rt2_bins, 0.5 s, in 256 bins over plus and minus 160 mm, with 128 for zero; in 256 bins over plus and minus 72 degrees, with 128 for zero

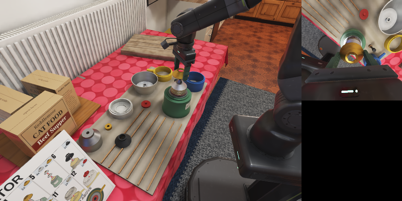R 423 -220 250, 0 1 -100, 49 -87 0, 73. Base. Camera 458 432 687, 11 -71 -69, -99 -15 0

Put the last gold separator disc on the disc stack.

0 126 123 124 128 128 128 108 128 128 128
